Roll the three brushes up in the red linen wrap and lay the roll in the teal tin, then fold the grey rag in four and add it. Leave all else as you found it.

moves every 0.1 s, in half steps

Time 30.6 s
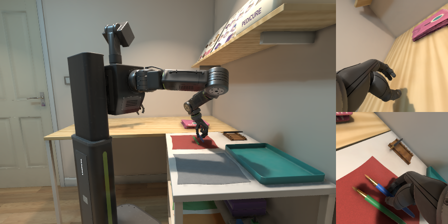C509 R548576487478597500597522502006t513529604i520548605m505549605r492534548l482534543e551496420 L440554596516598514427521435032t513483605i520438605m505438605r492466555l482467550e346529551

R496522499
hold
hold
hold
hold
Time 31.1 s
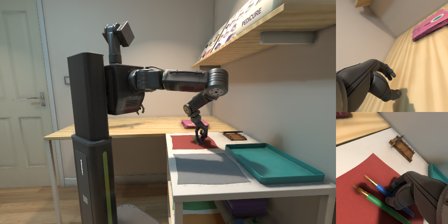C509 R547579487478597500597522501006t512529604i520547605m505548605r492534548l482534543e551497421 L440554596516598514427521435032t513483605i520438605m505438605r492466555l482467550e346529551

R499490499t502511497i499495499m500496498r500501500l500501500
R501476499500498500500t501504499i500501500m500501499r500500503l500500501
R513456504500490497500t500496500i500507500m500506500r499501505l500499504
R526444511500478497500t500493500i500508500m500508500r500499506l501498506
R546450522500460494500t500492501i500508500m500507501l500499505
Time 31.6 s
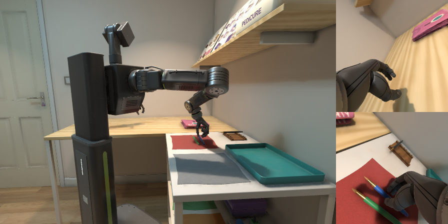C509 R550573488478598498597522507017t512525604i520554605m505555605r492534553l482533548e551495419 L440554596516598514427521435032t513483605i520438605m505438605r492466555l482467550e346529551

R566464530501444493500t500495500i500504500r500499503
R580476535503434491500t500499500m500501500
R586482538504428490500l500500501
R588484538505426489500e501490496
R587486537507426490500e501490501
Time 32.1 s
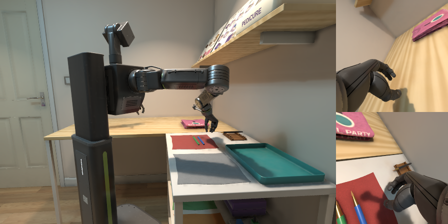C509 R565568496486599492585516550022t512522604i520557605m505557605r491533555l482533550e550493416 L440554596516598514427521435032t513483605i520438605m505438605r492466555l482467550e346529551

R587486537507426490500e504490507
R587486537508426491500e505490518 Le499500501
R590488536511426491500
R590492536511428491500
R593494536513428493500
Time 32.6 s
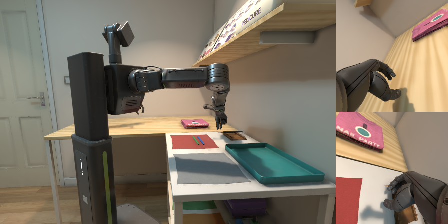C509 R583567503494599491551510585022t512522604i520557605m505557605r491533555l482533550e551492420 L440554596516598514427521435032t513483605i520438605m505438605r492466555l482467550e346529552

R593498536513428493500
R594504538513428493500
R588508538514428494500
R576510534513436496500
R557508527513448498500
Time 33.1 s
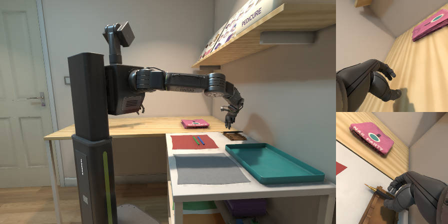C509 R601568510499600497507503600022t512522604i520557605m505557605r491533555l482533550e553499435 L440554596516598514427521435032t513483605i520438605m505438605r492466555l482467550e346529552

R534506516
R516502507504482499500
hold
hold
hold
hold
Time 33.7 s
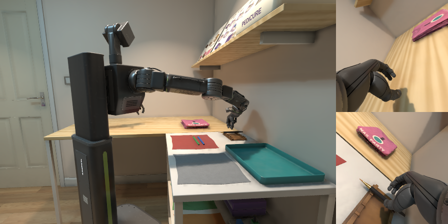C509 R604569512500600499496501600022t512522604i520557605m505557605r491533555l482533550e553504444 L440554596516598514427521435032t513483605i520438605m505438605r492466555l482467550e345529552

R496508501
R493518502501498499500
R492528503500496500500
R493532502
R494532500500498500500
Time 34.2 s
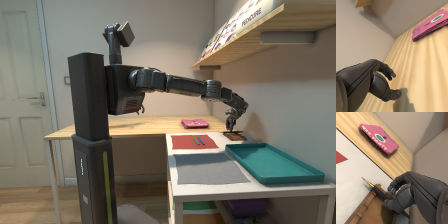C509 R603573513500600499494501600022t512522604i520557605m505557605r491533555l482533550e552506446 L440554596516598514427521435032t513483605i520438605m505438605r492466555l482467550e345529552

R496528499
hold
hold
R499502499
hold
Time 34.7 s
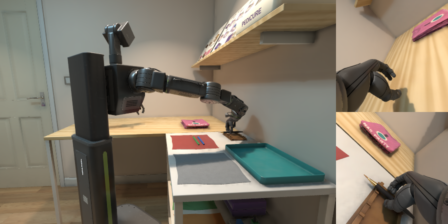C509 R603576513500600500494500600022t512522604i520557605m505557605r491533555l482533550e552508447 L440554596516598514427521435032t513483605i520438605m505438605r492466555l482467550e345529552

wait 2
Rt500502500i500498500m500498500
Rt500505500i500496500m500496500
Ri500496500m500496500
Rt500504500i500495500m500495500
Rt500504500i500495500m500495500
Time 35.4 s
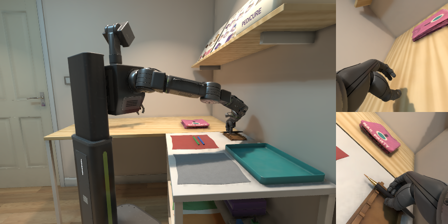C509 R603576513500600500494500600013t513526604i520552605m505552605r491533555l482533550e552509447 L440554596516598514427521435032t513483605i520438605m505438605r492466555l482467550e345529552

Rt500504500i500495500m500495500
Rt500504500i500495500m500495500
Rt500502499i500499499m500499499
Rt501508497i499497498m500498498r500500499l501500499
Rt501513495i499496498m500496497r500500497l501500498
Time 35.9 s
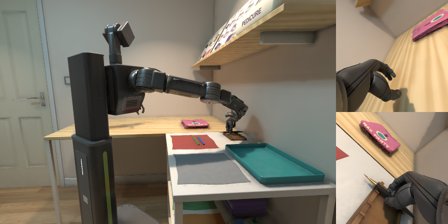C509 R603576513500600500494500600008t513528605i520549605m505549605r491533555l482533550e552509447 L440554596516598514427521435032t513483605i520438605m505438605r492466555l482467550e345529552

R499496499t501514495i499495498m500495497
R499482499i499494498m500494498l501500498
R497466497500502500500t501511496r500500498l501500498
R484454490497514500500r500500498e509452453
R466452481494530500500r500500498l500500498e510440421
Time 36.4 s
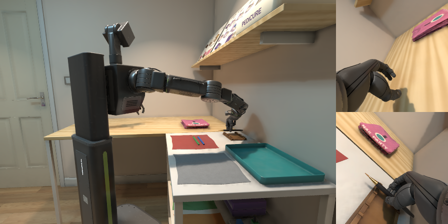C509 R603573513500600499496501600006t513530604i520549605m505549605r492533552l483533547e552506444 L440554596516598514427521435032t513483605i520438605m505438605r492466555l482467550e345529552

R447464471493548502500e505432402
R431480465493562502500r500500498l500500498e501432407
R423492462493568502500e497440419
R420498462493570504500e492458431
R419498463494572506500r500501498l500501499e489476437
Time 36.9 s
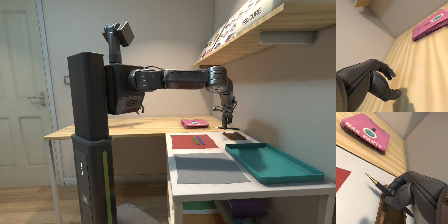C509 R591568506499600493534507594006t513530604i520549605m505549605r492533549l482533544e553493427 L440554596516598514427521435032t513483605i520438605m505438605r492466555l482467550e345529551

R421498463494572506500e490496446
R424498463494574506500
R427498463494574506500
R429498462494574506500
R427500460494574506500
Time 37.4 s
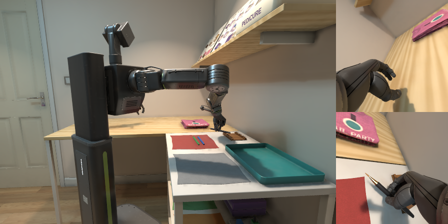C509 R576569498490599491574513566006t513530604i520549605m505549605r492534548l482534544e551493417 L440554596516598514427521435032t513483605i520438605m505438605r492466555l482467550e346529552

R427504460496574507500
R428508459495574509500
R427512458496574510500
R428518459496570510500
R439530466497560509500
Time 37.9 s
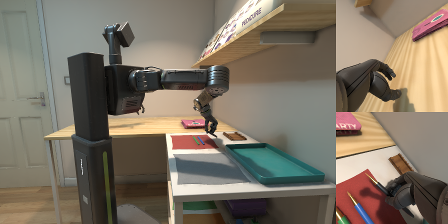C509 R561570490481598496595519523006t513530604i520549605m505549605r492534548l482534544e550495416 L440554596516598514427521435032t513483605i520438605m505438605r492466555l482467550e346529552

R453544474499544507500e506510523
R471548484499528504500
R487544490
R496530496
hold
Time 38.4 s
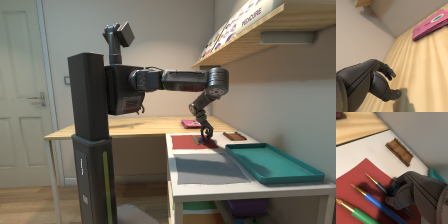C509 R555578487478598499598522503006t513530604i520549605m505549605r492534548l482534544e551497419 L440554596516598514427521435032t513483605i520438605m505438605r492466555l482467550e346529552

hold
hold
hold
R499492499t501512496r500501500l500501499
R497480497t501506498i500499500m500499499r500501501l500500501
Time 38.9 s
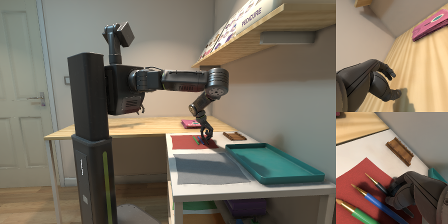C509 R555578487478598499598522503006t513530604i520549605m505549605r492534548l482534543e551497419 L440554596516598514427521435032t513483605i520438605m505438605r492466555l482467550e346529552

R499454499t500496500i500507501m500507500r500501504l500500503
R499432499t500488500i501512500m500512500r500499504l501498506
R499416499t500487501i500512500m500512500r500499503
R499412499i500508500r500498503l500500502
R499422499m500503500l500500501e493478482
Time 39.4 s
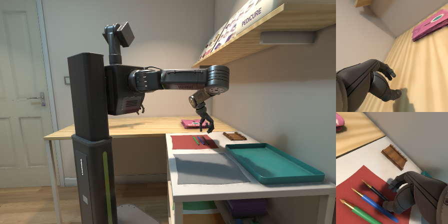C509 R555565487478598500598522503032t513517604i520562605m506562605r492533553l482533549e550494415 L440554596516598514427521435032t513483605i520438605m505438605r492466555l482467550e346529552

R499440499t500499500r500500502l500500501e497478489 Le500496500
R499464499
Rl500500501
Rr500500501
Rr500500501
R499498499
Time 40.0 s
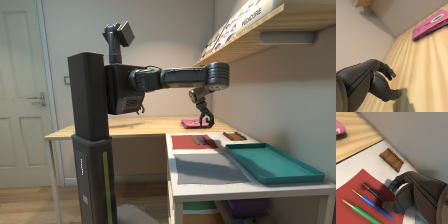C509 R555559487478598499597522503032t513517604i520562605m506562605r492533555l482533550e549491413 L440554596516598514427521435032t513483605i520438605m505438605r492466555l482467550e345529552

hold
B500500499
B498497491
B496493477
B493488461
B490484447
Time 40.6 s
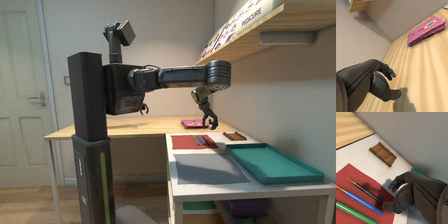C509 R558559473478598501597522494032t513517604i520562605m506562605r492533555l482533550e547491403 L453555591517598512422521441032t513483605i520438605m505438605r492466555l482467550e353529553

B487481437
B486480431
B486480430
B487481433
B488482440
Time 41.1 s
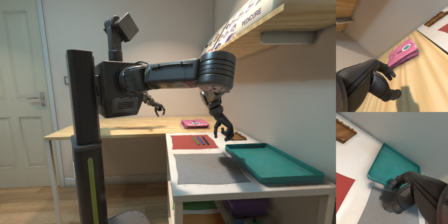C509 R561559426479598507593522471032t513517604i520562605m506562605r492533555l482533550e533491362 L488554567519598508410521462032t513483605i520438605m505438605r492466555l482467550e381529556

B490485450
B493489464
B496494480
B499497490
B500496485
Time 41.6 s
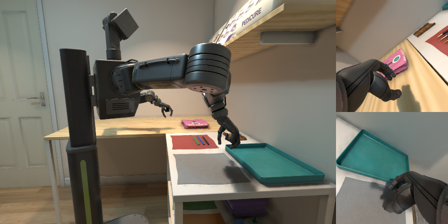C509 R559559408480598509590522461032t513517604i520562605m506562605r492533555l482533550e522491344 L500554555520598506406521471032t513483605i520438605m505438605r492466555l482467550e395529555

B499490470
B497484454
B497480443
B496477434
B496476430
